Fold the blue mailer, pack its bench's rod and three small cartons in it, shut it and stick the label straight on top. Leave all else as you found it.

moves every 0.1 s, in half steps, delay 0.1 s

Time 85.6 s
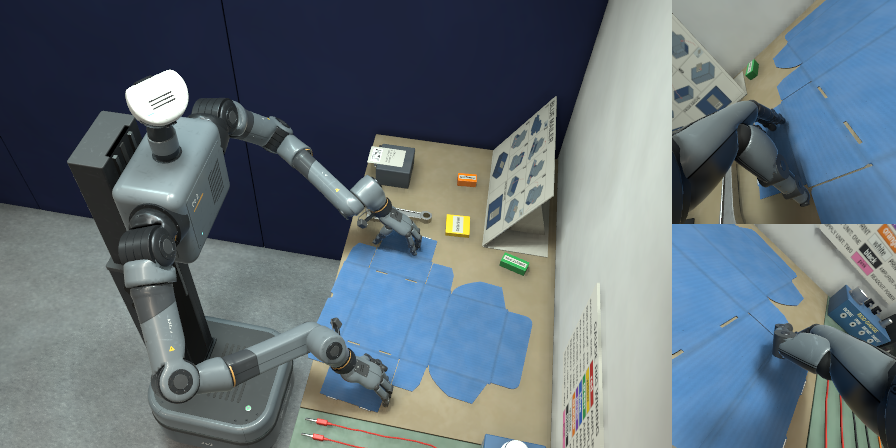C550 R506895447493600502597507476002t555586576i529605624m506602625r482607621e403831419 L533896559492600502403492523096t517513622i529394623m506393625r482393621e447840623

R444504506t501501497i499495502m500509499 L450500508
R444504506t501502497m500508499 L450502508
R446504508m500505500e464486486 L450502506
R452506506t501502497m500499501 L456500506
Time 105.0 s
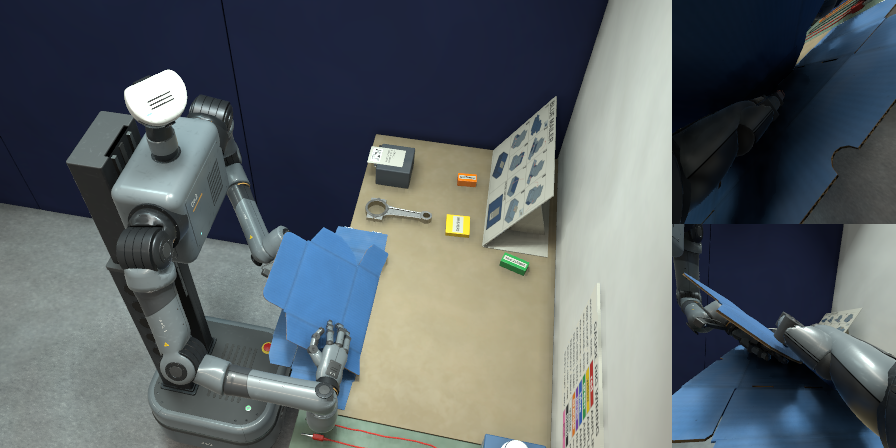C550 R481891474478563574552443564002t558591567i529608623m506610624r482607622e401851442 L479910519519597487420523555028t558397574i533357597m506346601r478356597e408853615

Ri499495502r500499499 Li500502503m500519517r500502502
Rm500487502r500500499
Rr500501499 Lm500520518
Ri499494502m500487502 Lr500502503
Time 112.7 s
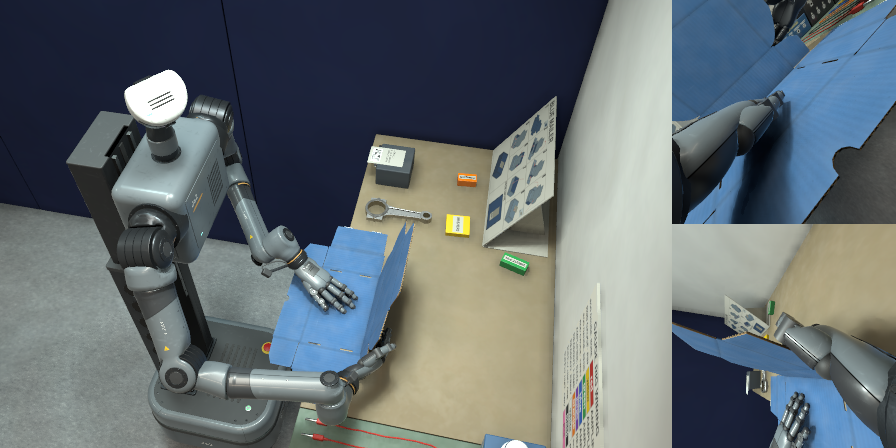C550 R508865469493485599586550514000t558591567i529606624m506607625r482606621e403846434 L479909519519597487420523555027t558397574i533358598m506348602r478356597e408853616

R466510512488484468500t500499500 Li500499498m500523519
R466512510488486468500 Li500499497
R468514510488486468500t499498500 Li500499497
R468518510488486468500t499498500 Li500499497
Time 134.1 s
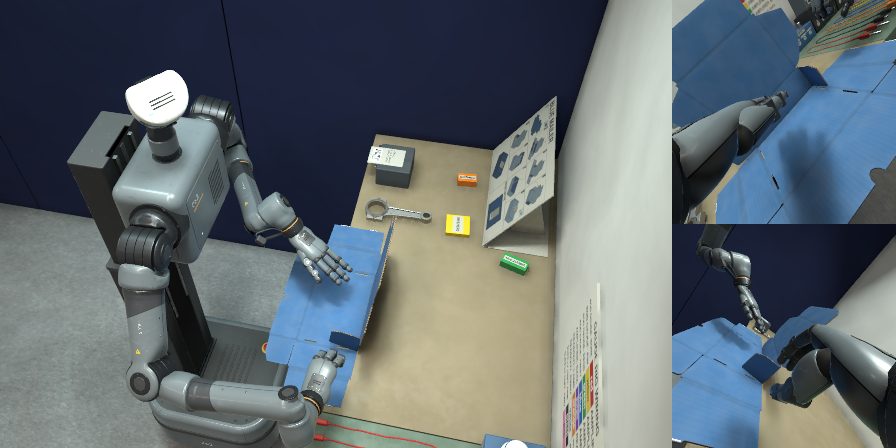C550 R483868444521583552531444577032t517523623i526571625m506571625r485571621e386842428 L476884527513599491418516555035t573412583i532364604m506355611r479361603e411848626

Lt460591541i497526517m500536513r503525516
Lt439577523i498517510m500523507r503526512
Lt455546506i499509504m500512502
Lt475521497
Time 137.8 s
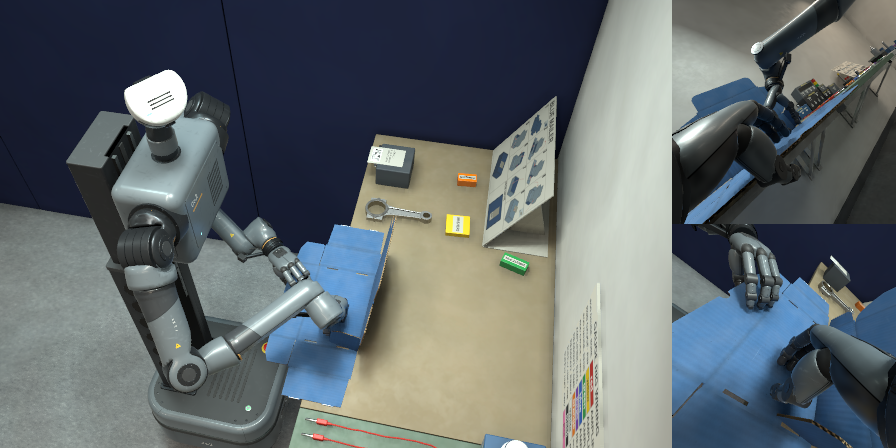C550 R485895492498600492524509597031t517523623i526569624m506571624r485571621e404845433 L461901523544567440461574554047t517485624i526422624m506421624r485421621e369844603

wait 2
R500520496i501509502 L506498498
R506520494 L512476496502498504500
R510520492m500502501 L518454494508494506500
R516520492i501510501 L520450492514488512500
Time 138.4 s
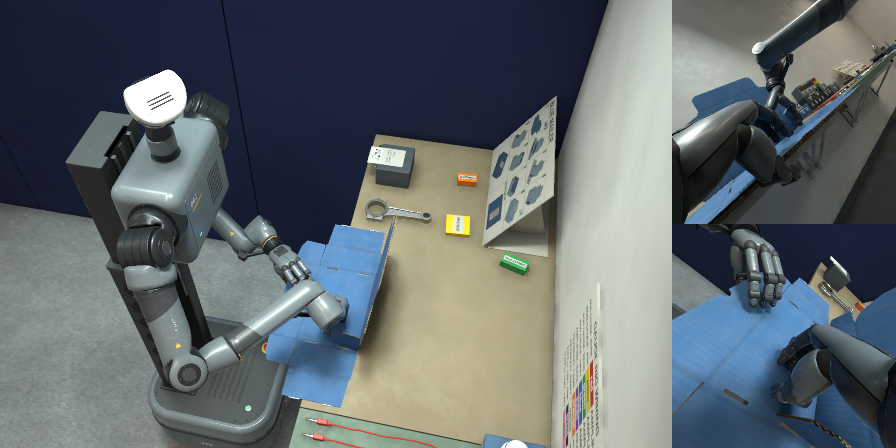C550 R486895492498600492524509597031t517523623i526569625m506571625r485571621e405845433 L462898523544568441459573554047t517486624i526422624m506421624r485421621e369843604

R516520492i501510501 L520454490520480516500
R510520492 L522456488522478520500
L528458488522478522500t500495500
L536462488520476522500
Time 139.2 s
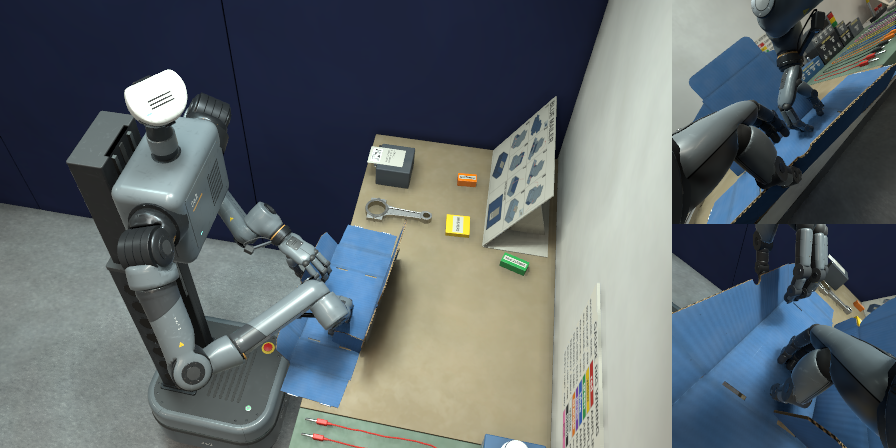C550 R489895492498600492524509597032t517523623i526571625m506572625r485571621e407844434 L474883520532592477425539553050t517489623i526422624m506421624r485421621e384848615

L556492486516478526500t500490500
L558502486516478526500t499490500
Ri501507501m500499500 L560510486514480526500t499490500e576530434
L562522486510486520500e584520458
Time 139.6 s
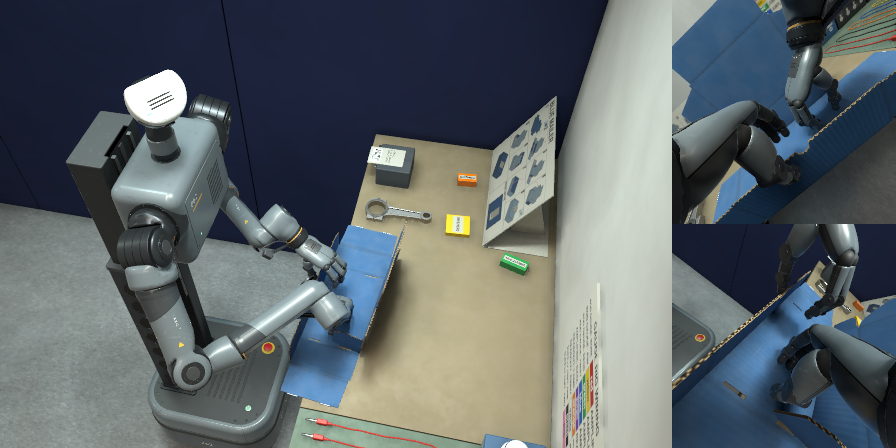C550 R489894492499600492524508597032t517523623i526571625m506572625r485571621e407844434 L484883518516598492411518542047t517485624i526422624m506421624r485421621e398857602

L560528488508490512500e568512470
Rm500499499 L540522494504494506500
Ri501507501 L520510498
hold
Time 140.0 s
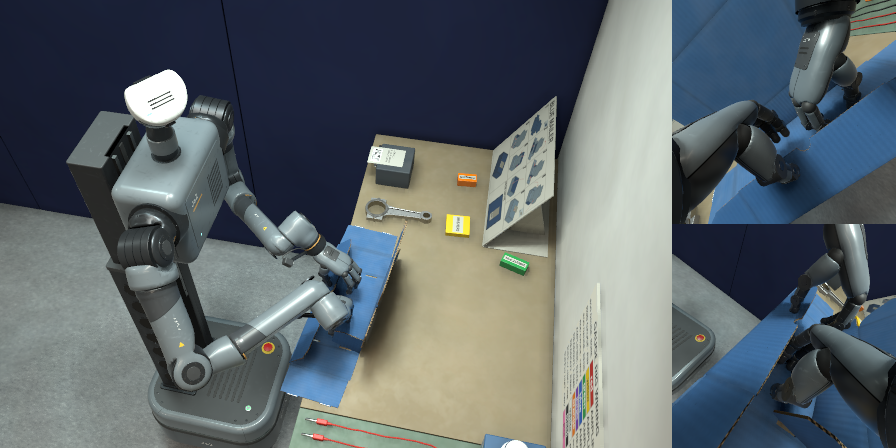C550 R489895492498600492524508597032t517523623i526571625m506571625r485571621e407844434 L492886517508600496407509537045t517483624i526422624m506421624r485421621e411860595

Ri501506501
L504502500500504498500t499497499i500497500m500498500r500498500
L490488506498514494500t499504499i501492500m500493500r499493500
L472474514494526488500t499510500i501490500m500490500r499490500
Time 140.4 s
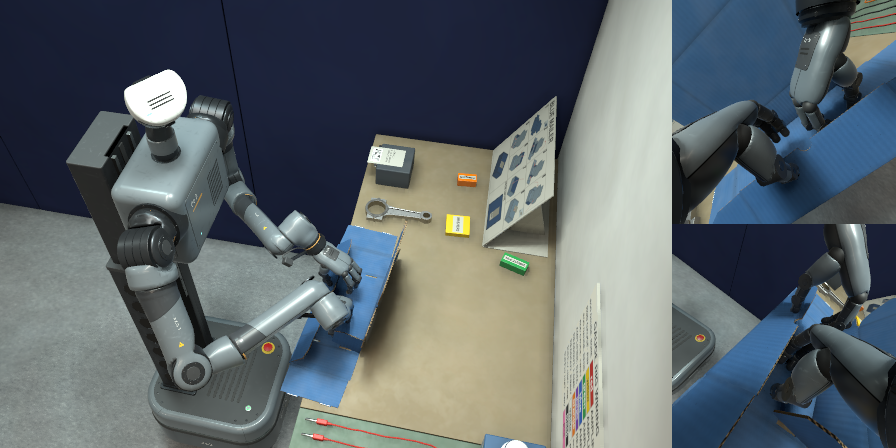C550 R489895492498600492524508597032t517523623i526571625m506571624r485571621e407844434 L492885517509600496408510539046t517483624i526421624m506420624r484420621e411860595

L460476516490530482500t500511500
Ri500505501 L458486512488524480500t500510500
L466498504496508496500
L478506498506494514500t500504500
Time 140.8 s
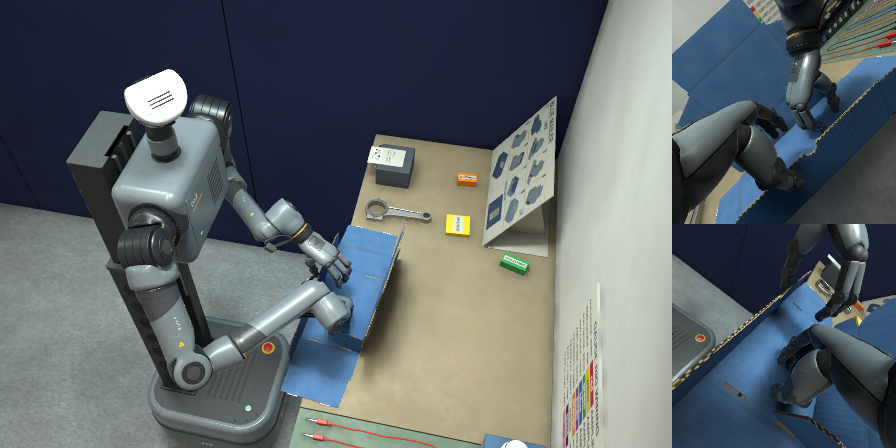C550 R489895492498600492524508597032t517523623i526571625m506571624r485571621e407844434 L483881520519597487418523553067t516496623i527412624m506411624r484411621e404856608

L492508494512486524500
L500508494514482528500t501500500
R496520494 L504508494514480528500
L504512494514482528500t500498500e542514452
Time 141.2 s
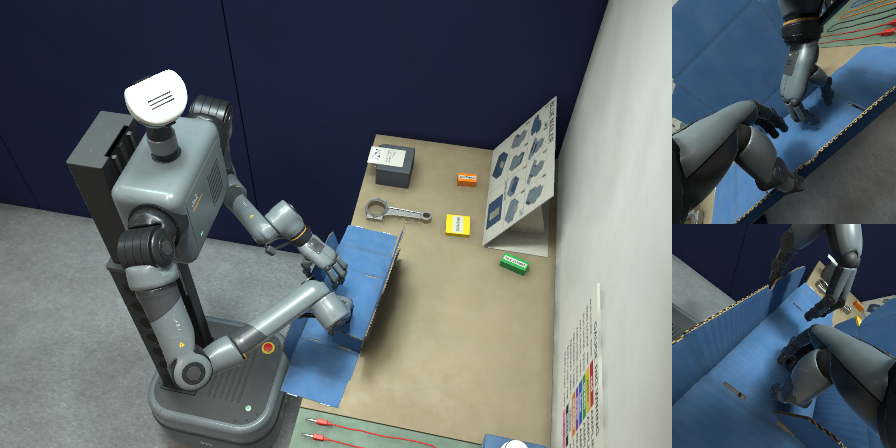C550 R489895492498600492524508597032t517523623i526571625m506571624r485571621e407844434 L481882519503600496410504544071t517499623i527412624m506411624r484411621e405858601

L504522494514482528500t500497500e554508470
L506532496514484524500e552504482
L506542496508490514500t500497500e528500494
L506546498
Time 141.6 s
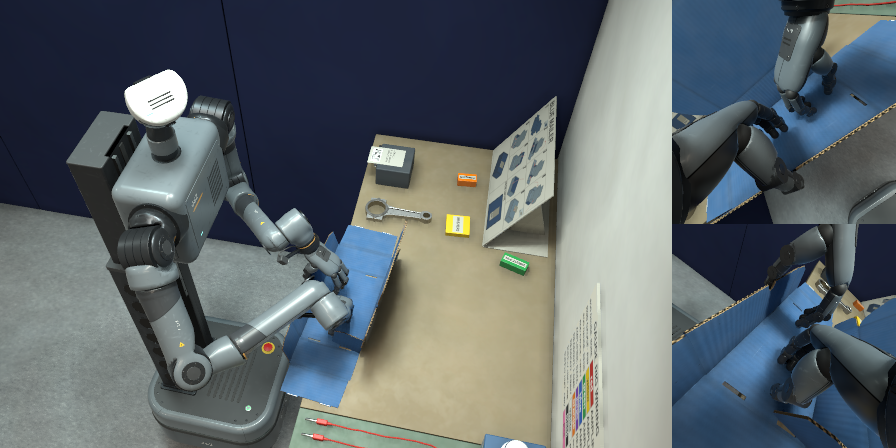C550 R489895492498600492524508597032t517523623i526571625m506571624r485571621e407844434 L480887518485599505407484532069t517497623i527412624m506411624r484411621e414860594

L504540500t500497500
R496518494 L504528500
R496506494 L504522498t500498501
R496492494i500504501 L502522498t500498501
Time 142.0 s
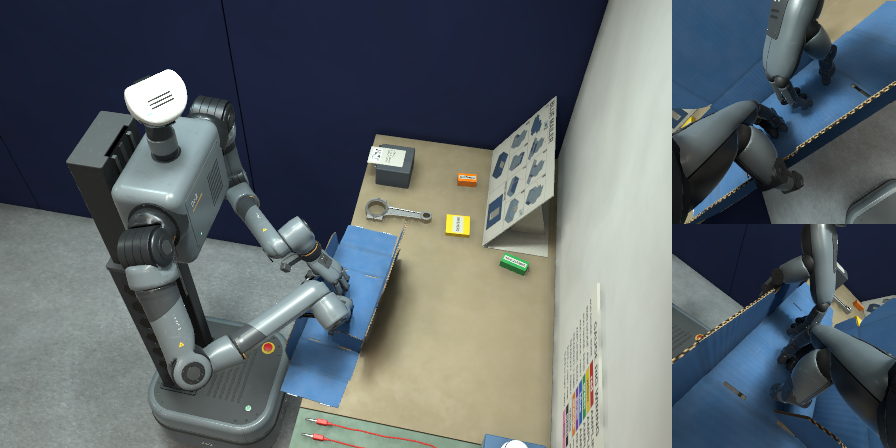C550 R489895492498600492524509597032t517523623i526572625m506571624r485571621e407844434 L481894518484599505407483532067t517495623i527412624m506411624r484411621e414860595

R494470498504504498500i500503501
R494446500512512494500i500498500 L498514500
R492430500520518494500i500496499 Li500497500m500498501
R490424498524520492500
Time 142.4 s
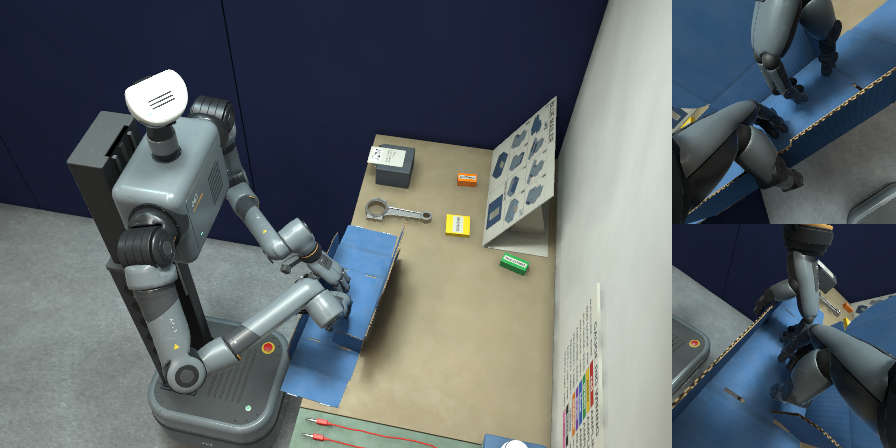C550 R487886492500600497530503595033t517523623i526574626m506571624r485571621e404844432 L481895518485599505406485532065t517494624i527413624m506412624r484411621e414860595

R476432490528522488500i500497499 Li500496501
R458448480528522488500
R432470466528522486500e366498501 Lm500497501
R412488454528520484500e336486513 Lt501500500i500495500
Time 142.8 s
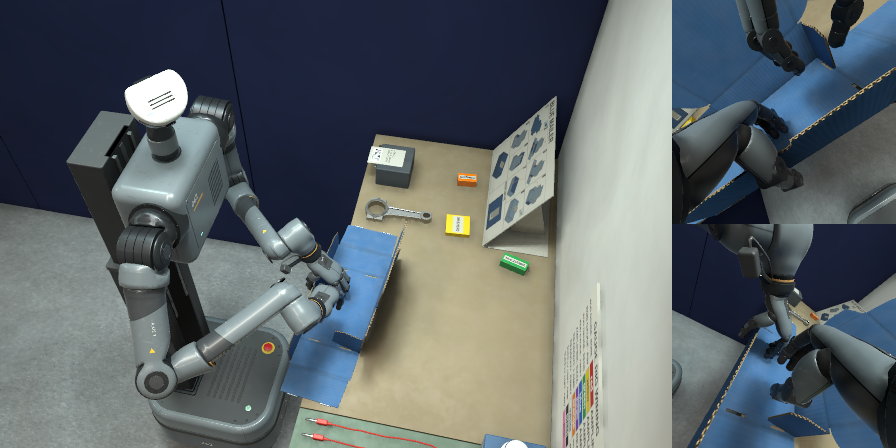C550 R480873489510598516544481588032t517523623i526571625m506571624r485571621e389844429 L481895518486599504406485532065t517494624i527414625m506412624r484411621e414860595

R402498445528520484500e328468527 Li501494500m500497501
R400502445528520482500e334456543 Lt500501500m500497501
R406512451522516478500e350454563 Lm500497501
R414528460516514474500e378460579 L500514500i501493499
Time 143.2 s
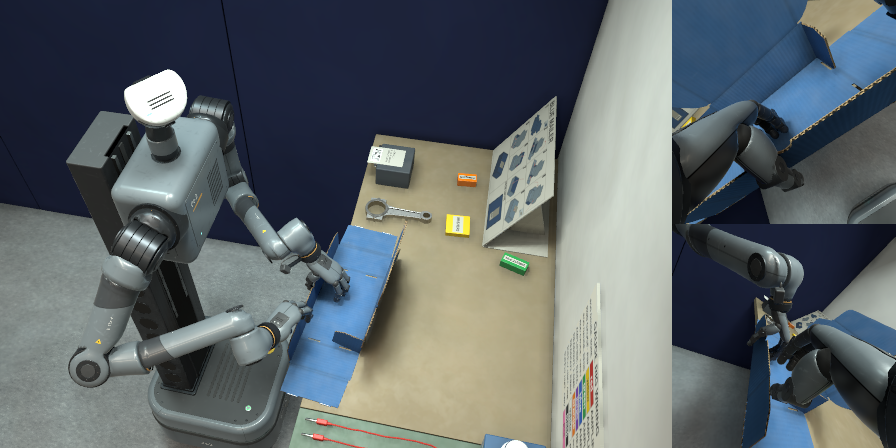C550 R460871479527590533552457574032t517523623i526571625m506571624r485571621e353838435 L481895518486599504406485531066t517495624i527413625m506412625r484411621e414860595

R434548474506508470500 L500514500
R454566488494502466500
R466572494488500466500 Lt500500499m500497500
R470568496488500468500 Lt500498500i500501500m500500501r500504500
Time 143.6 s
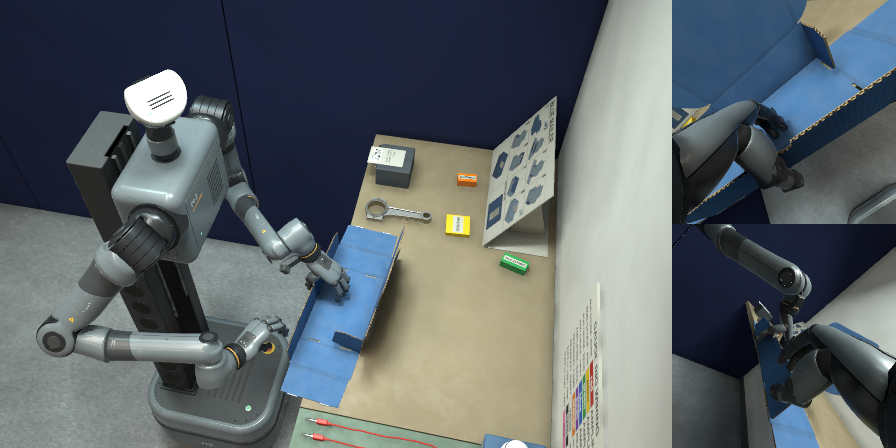C550 R448882474549581533543444571032t517523623i526571625m506571624r485571621e333832451 L481895518486599505406485532068t517495624i528409625m506412625r484411621e414860595

R480544498492500480500 Lt500494500i500504500m500502500r500505500
Lt500496500i500503500m500501500
Lt500496500i500504500m500502500r500504500
Lt500499500
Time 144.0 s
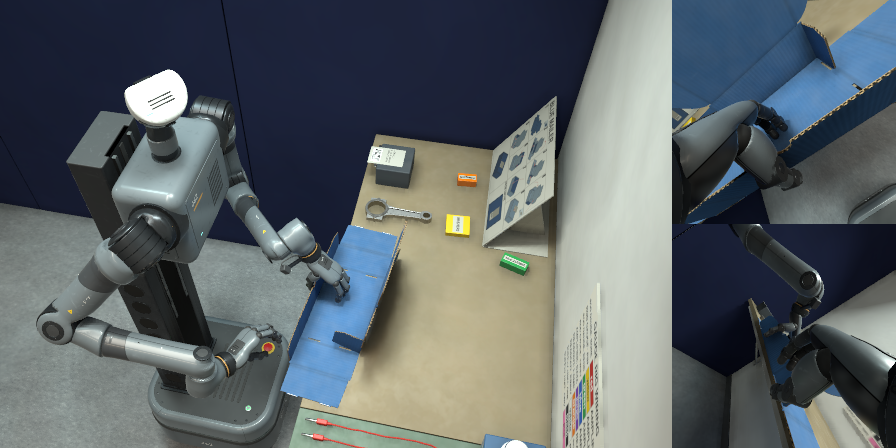C550 R444889474559575529537443573032t517523623i526571625m506571624r485571621e331833460 L481895518486599504406485532063t517492624i527410624m506413624r484416621e414860595

Lt500501500i500502500
hold
R506518494500498500500
R514548486 Lt500501500
R524550482500496502500
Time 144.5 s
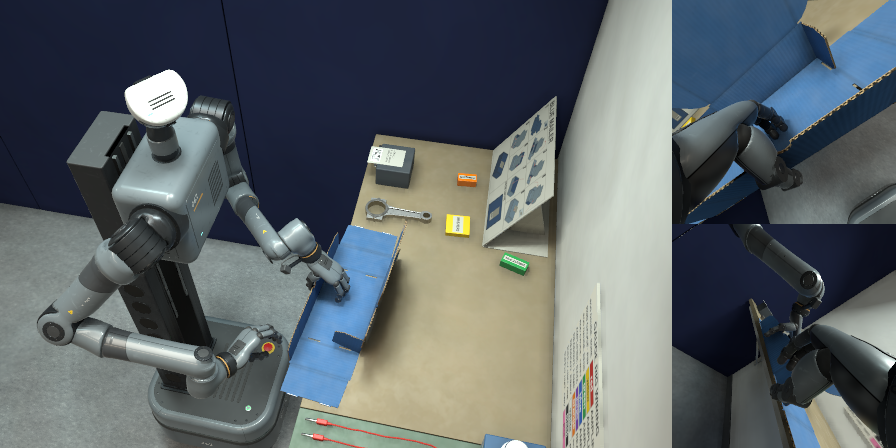C550 R445890474559575530536443574032t517523623i526571625m506571624r485571621e332834459 L481895518486599504406485532064t517492623i527410624m506413624r484418621e414860595

R536520478500494504500 Lt500501500
R542488480500494510500
R540470486502494518500
R536470494506492526500
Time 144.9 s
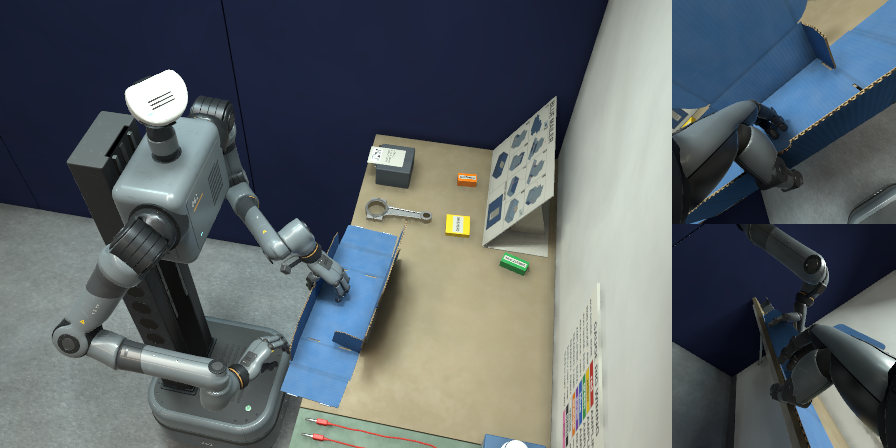C550 R451895470555577532535444575032t517523623i526571625m506571624r485570621e340840454 L481895518486599504406485532065t517494623i527411624m506413624r484418621e414860595

R536480500510490530500r500501500
R540492508510488530500
R546496518508486528500r500502500
R554496526506484522500
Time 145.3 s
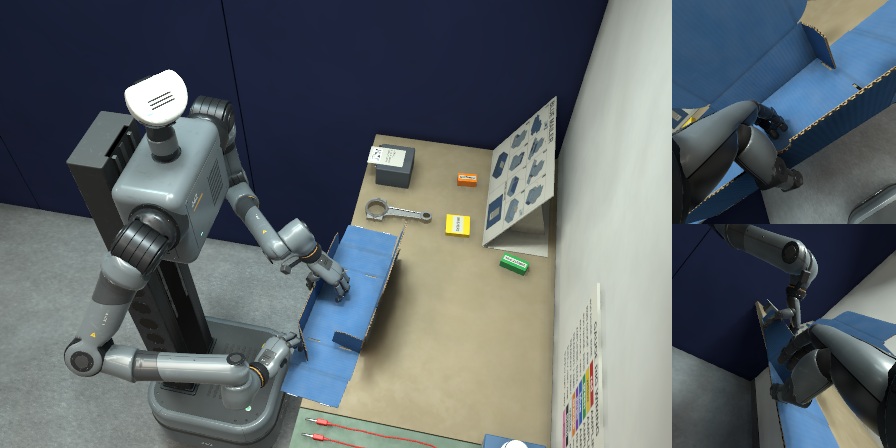C550 R458891470535585540541448575032t517523623i526571625m506571624r485570621e350841442 L481895518486599504406485532065t517494623i527411624m506413624r484418621e414860595

R562496528502482512500
R566498530500482502500
R564498536500480500500
R548498548500480500500
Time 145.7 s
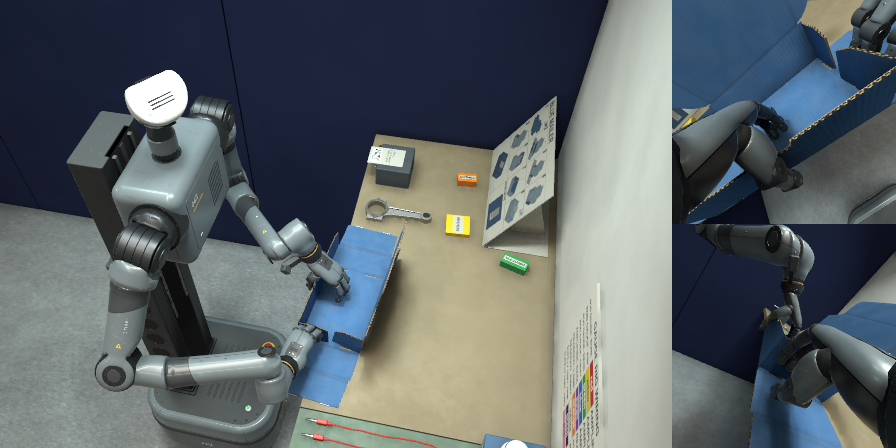C550 R470891476521587546536450579031t517523623i526570624m506570624r485571621e368845435 L481895518486599504406485532065t517494623i527411624m506414624r484418621e414860595

R526500562500482500500r500499500
R500502560500488500500i500502500 Li500501501
R484500548
R480500530i500502500
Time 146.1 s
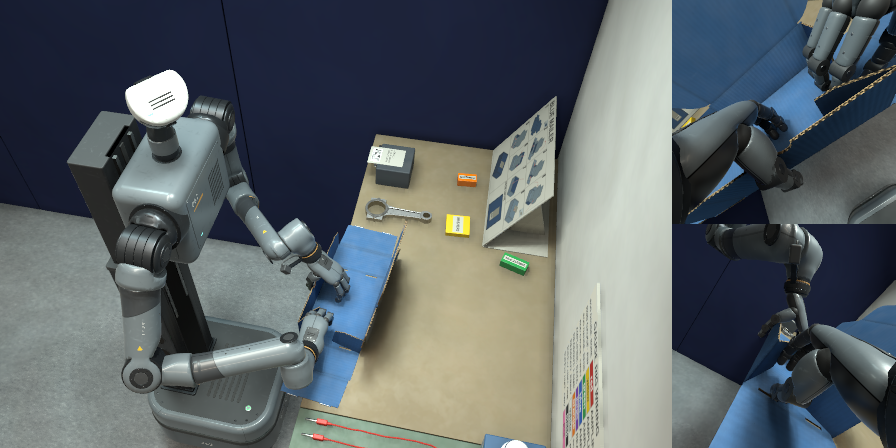C550 R476891488514587548525450583031t517523623i526569624m506570624r485571621e379848436 L481895518486599504406485532065t517494623i527411624m506414624r484418621e414860595

Ri500502501
hold
hold
hold
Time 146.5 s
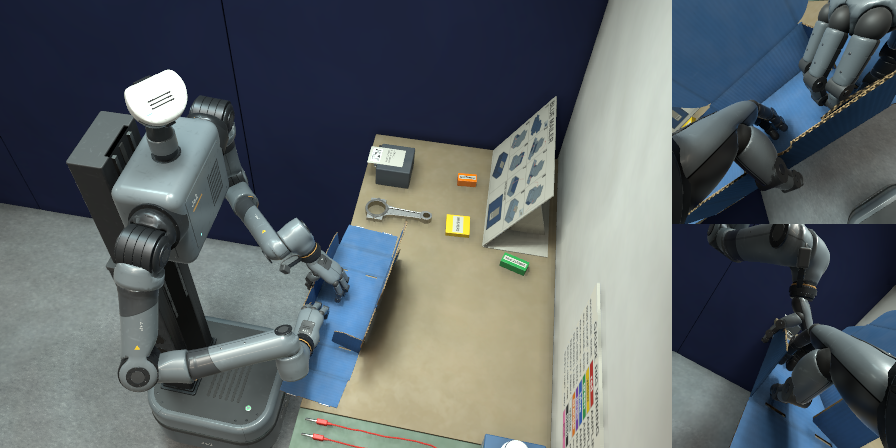C550 R473890491515587548525450583032t517523623i526571625m506571624r485571621e377848437 L481895518486599504406486532066t517495623i527410625m506414624r484418621e413860596

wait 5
Ri500501500
hold
hold
hold
hold
Ri500501499
R504502484500502500500t500495500i501507499m500505500r500505500
R512500446500506500500t500492500i501511499m500508500r499508500
R500500420498514498500i501511500
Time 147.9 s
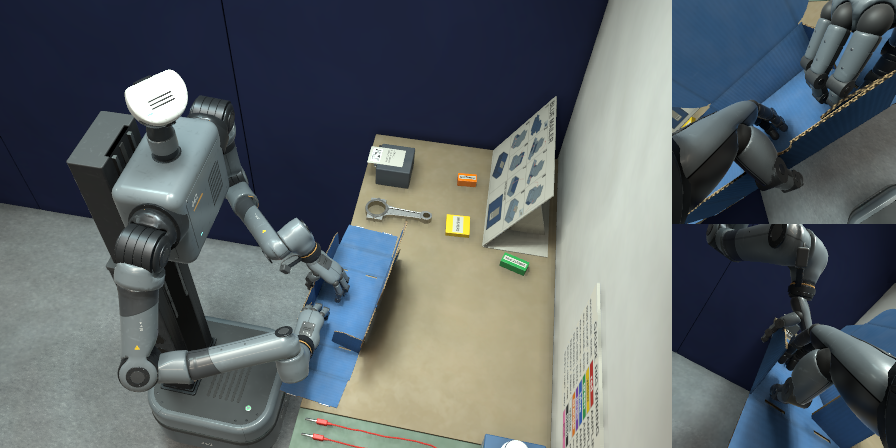C550 R474890489515586548527450582036t517521623i526574624m506573624r485573621e377848437 L481895518486599504406486532066t517494623i527410625m506414624r484418621e413860596

R464502424500524500500
R434500430504530498500i500502500
R430492426508532494500i500498500
R438488416512532490500i500497500
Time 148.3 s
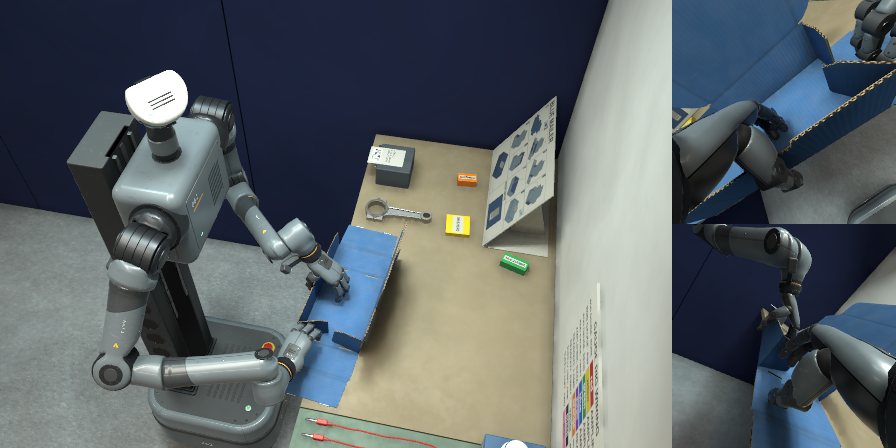C550 R466890472525585546540448575049t516515623i527582624m506578624r485578621e364844436 L481895518486599504406485532065t517494623i527411625m506414624r484418621e414860596

R447486408518532488500i500497500
R449490406520530486500
R451500408520528484500
R450516412520526482500
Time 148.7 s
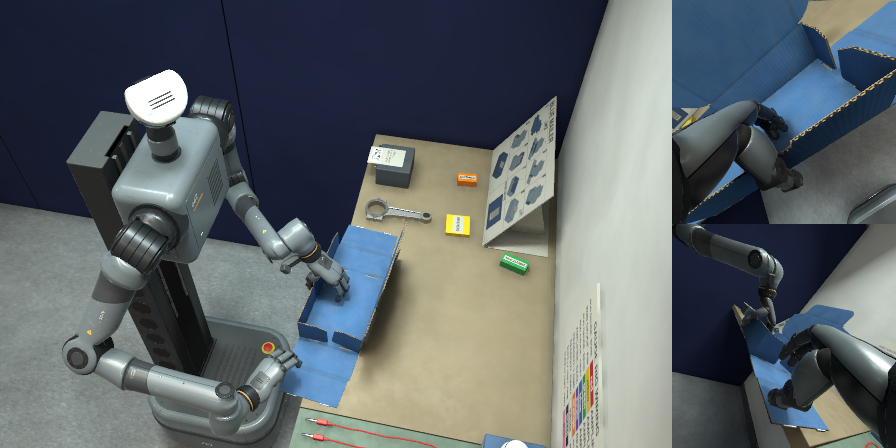C550 R454887453543576548550435557048t516515623i526579624m506578624r485579621e347840444 L481895518486599504406485532065t517494623i527411625m506414624r484418621e414860595

R450538416522524478500
R456564432522520476500e528530522
R472590460520514478500e552538510
R492600492514510482500e568542508
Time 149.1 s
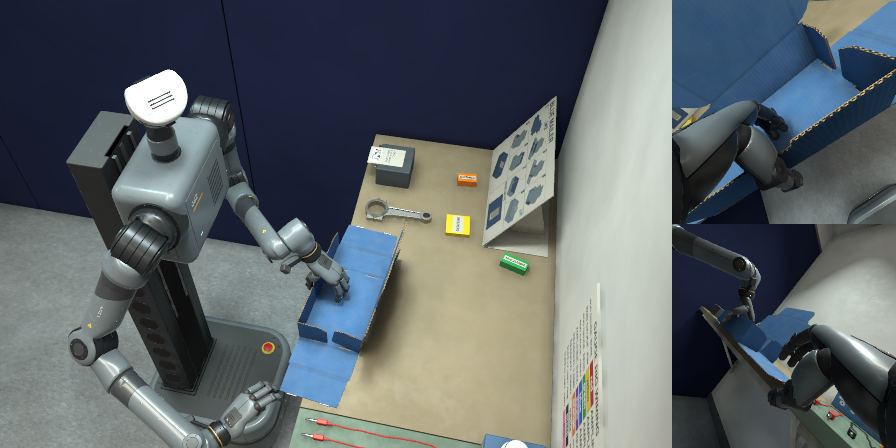C550 R445896437562560550546420538048t516515623i526579624m506578624r485579621e347844451 L481895518486599504406485532065t517494623i527411625m506414624r484418621e414860595

R510598520510506486500e572538508
R524576540508504492500
R536540556
R534512552
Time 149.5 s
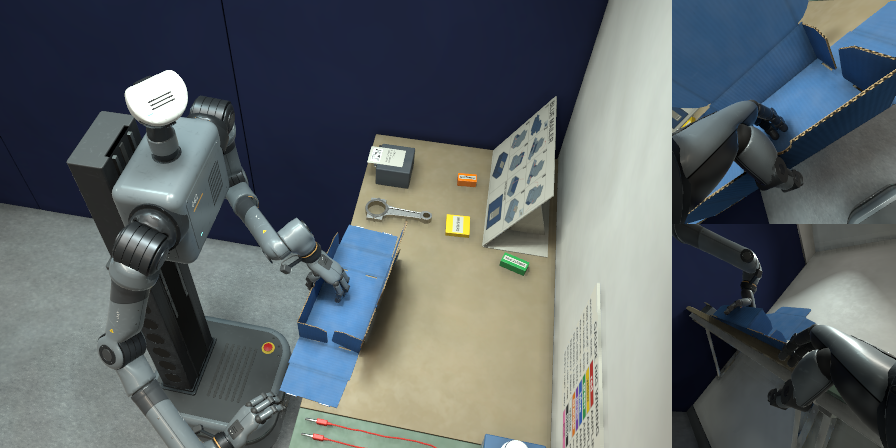C550 R447914442570549552540413529048t516515623i526579624m506578624r485579621e362852453 L481895518486599504406485532065t517494623i527411625m506414624r484418621e414860596

R520502528
R506500508
hold
R500502500500500500500
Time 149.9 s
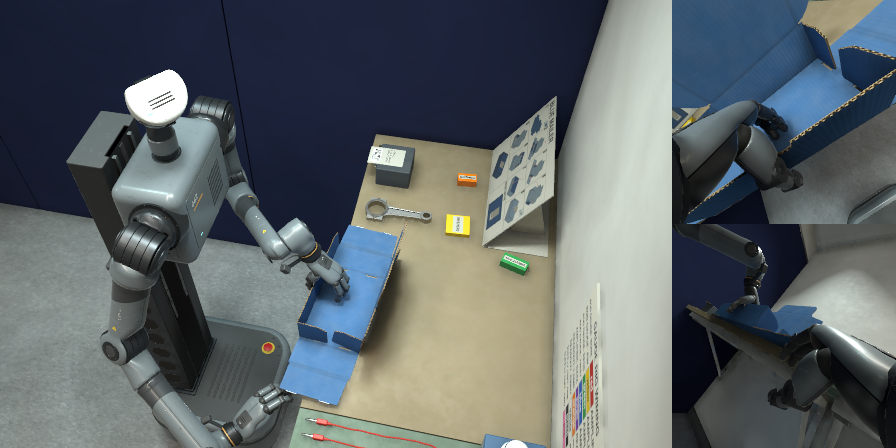C550 R451914447570550551540413529048t516515623i526579624m506578624r485579621e362854457 L481895518486599504406485532065t517494623i527411625m506414624r484418621e414860595

hold
hold
hold
R502464504498500504500t500497500i500502500m500503500r500503500 L498516502
R506428510494500506500t500495500i500505500m500505500r500505500 L498518502
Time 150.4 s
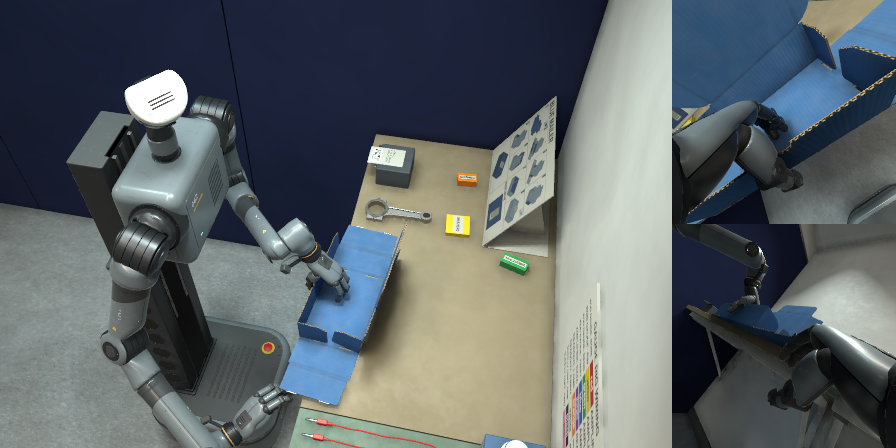C550 R451914447570550551540413529048t516515623i526579624m506578624r485579621e362854457 L481895518486599504406485532065t517494623i527411625m506414624r484418621e414860595

R514412510490492510500m500506500e440470496
R526412506488484516500m500505500e458468468
R538416502486480518500m500504500e476470452
R544420508484478518500e492474442
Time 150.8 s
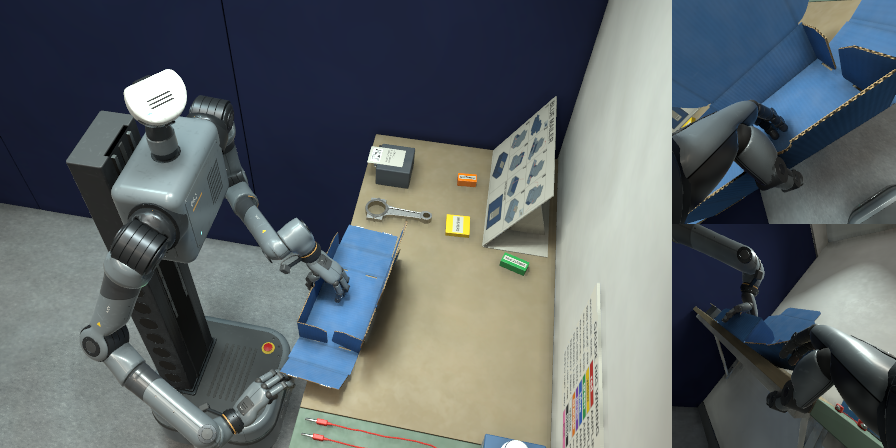C550 R453897449563559551545419538057t516511623i527583624m506583624r484583621e351848456 L481895518486599504406486532065t517494623i527411625m506414624r484418621e414860596

R548424518482478518500e506474436
R552432528482476518500
R558446540480474518500i500500501m500501501
R560460548478476518500m500500501
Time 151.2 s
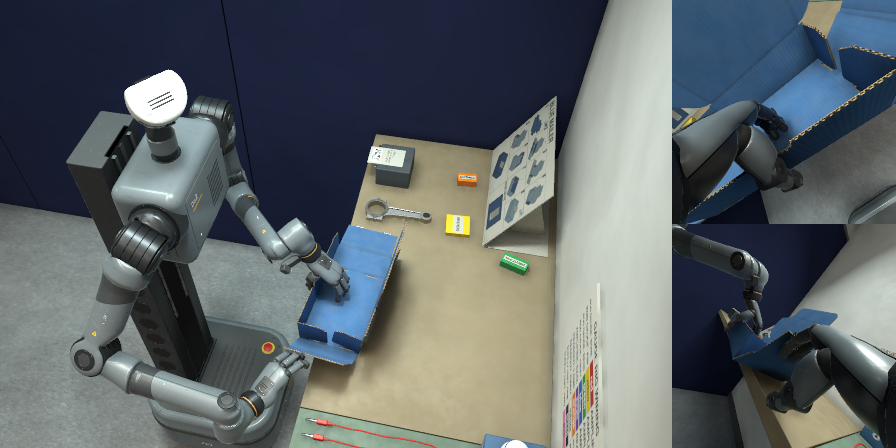C550 R462882453545573552547432556058t516510623i527584624m506585624r484583621e352843442 L481895518487599504406486532065t517494623i527411625m506414624r484418621e413860596

R556472552478478514500
R546482550480478512500
R534490544484482510500
R524496534488486508500
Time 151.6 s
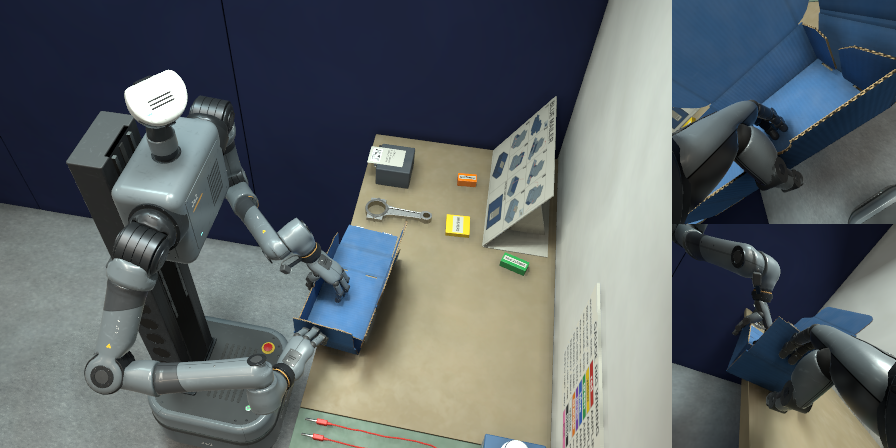C550 R472876464527585545543447573058t516510623i527584625m506584625r484583621e365840430 L481895518487599504406486532065t517494623i527411625m506414624r484418621e413860596

R520498526490488504500m500500499
R520498522492490504500
R520496522492490504500
R520496524488488504500
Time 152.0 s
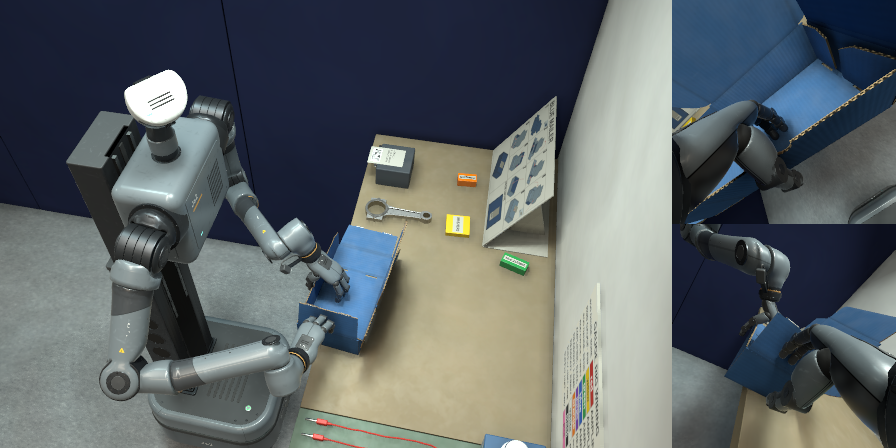C550 R476875470519589541538455581058t516510623i527584625m506584624r484583621e373840426 L481895518487599504406486532065t517494623i527411625m506414624r484418621e413860596

R522500532486488506500
R522504540484490508500
R522512546482494506500i501506500
R522520548482496506500i501508500m500502501
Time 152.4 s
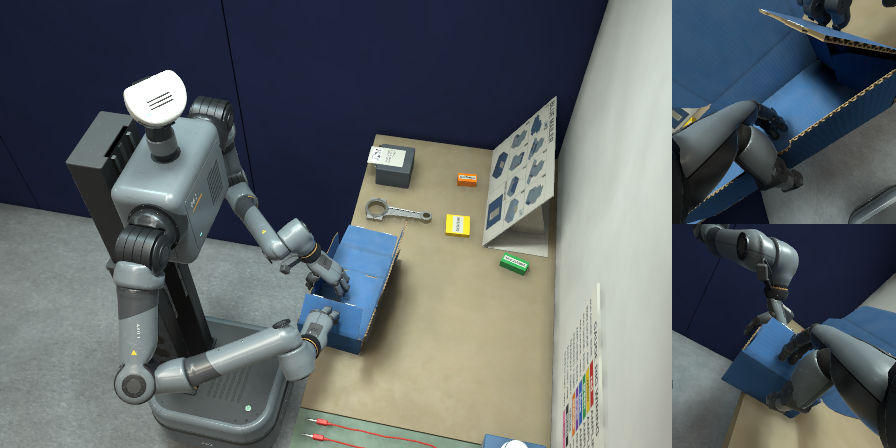C550 R479874476512594533532465588054t516510623i526578625m506583624r484583621e382839424 L481895518487599504406486531065t517494623i527411625m506414624r484418621e414860596

R518530542480500508500i501508500m500500501
R514538532478500508500i501506500
R508544516476500508500i500501500
R504546502476500508500i500498500
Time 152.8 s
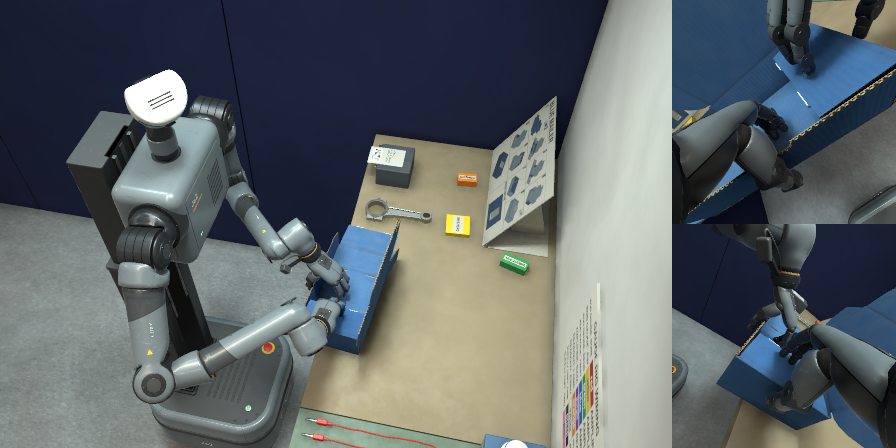C550 R483880484506598519532480593059t516510623i527586625m506583624r484583621e391840425 L481895518487599504406486532065t517494623i527411625m506414624r484418621e413860596

R498544490482500506500i500497500
R494538482490500504500
R496524486m500499500
Ri500499500
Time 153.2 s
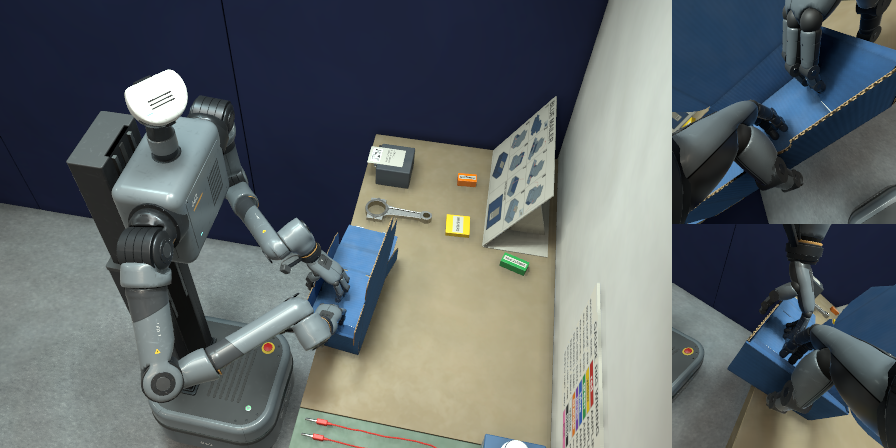C550 R482888482502600506532494594058t516510623i527585625m506585625r484583621e393840425 L481895518486599504406486532065t517494623i527411625m506414624r484418621e413860596

R502502498498500500500
Ri500498500
hold
Rt500503500i500499500r500497500
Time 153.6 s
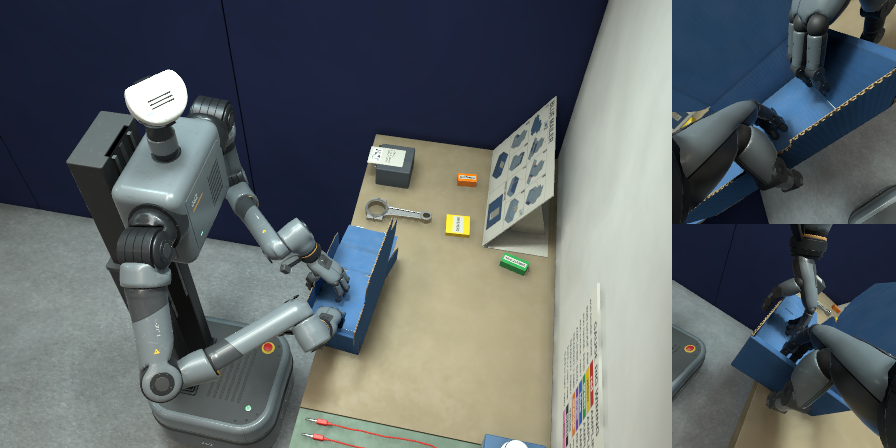C550 R482889482502600505532495594058t516510623i527584625m506585625r484583621e393840425 L481895518486599504406486532065t517494623i527411625m506414624r484418621e413860596

R500506492t500505500r500495500
R498508486i500500501
R498510486t500505500i500500501r500501500
R498510486t500504500i500499500r500501500
R498512488t500504500i500502499
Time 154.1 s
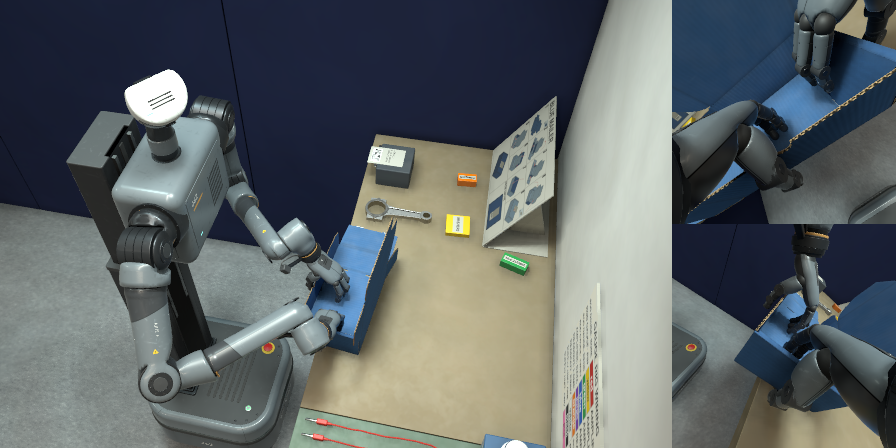C550 R481890480502600505532495594054t516515623i527585625m506585625r484582621e392839424 L481895518486599504406486532065t517494623i527411625m506414624r484418621e413860596

R498514490t500503500i500503499
R500512490t500503500
R500510492t500503500
hold
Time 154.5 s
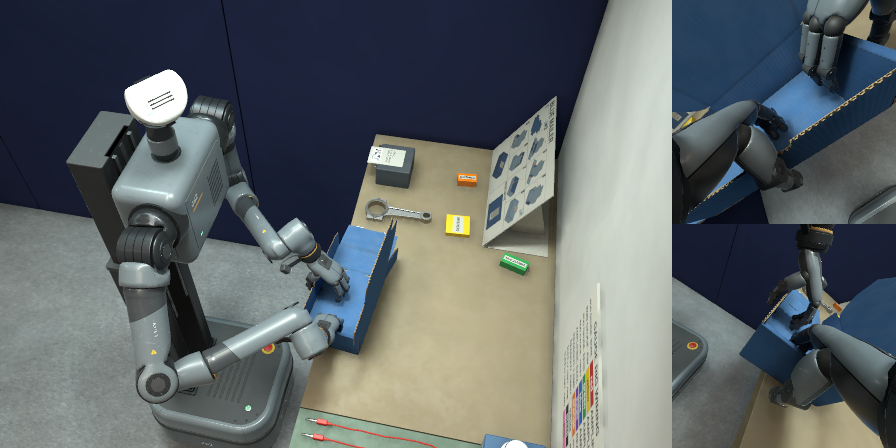C550 R480892478502600505532495594051t516519623i527587624m506585625r484583621e391839424 L481895518486599504406486532065t517494623i527411625m506414624r484418621e413860596

R502502498t500502500m500499500r500499500
R502500498t500502500r500499500
R502500498t500502500m500499500
R502498500t500502500m500499500r500499500
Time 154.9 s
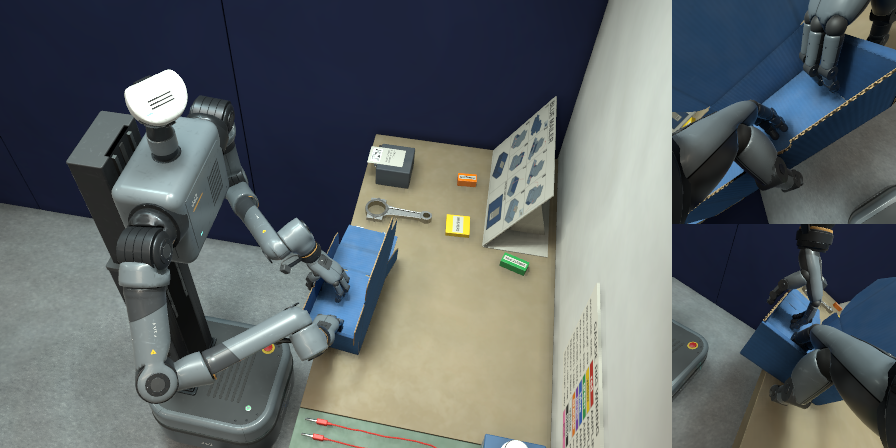C550 R480893478502600505532495594049t517521623i527588624m506586625r484584621e391839424 L481895518486599504406486532065t517494623i527411625m506414624r484418621e414860596

Rt500502500r500499500
R504498500t500502500m500500499r500499500
R504496500r500499500
Rt500502500r500499500
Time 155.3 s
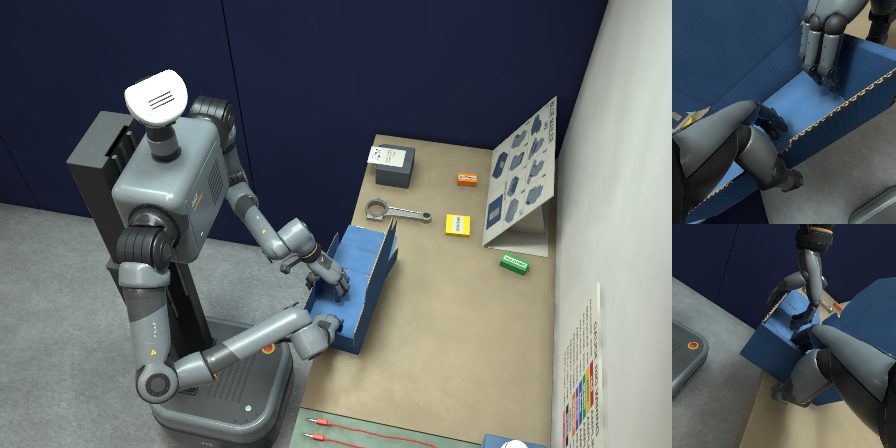C550 R480892478502600505532495594048t517523624i527588624m506586625r484585621e391839424 L481895518486599504406486532065t517494623i527411625m506414624r484418621e413860596

R502500500r500499500
Rt500502500m500500501r500499500
Rr500499500
Rt500502500r500500499
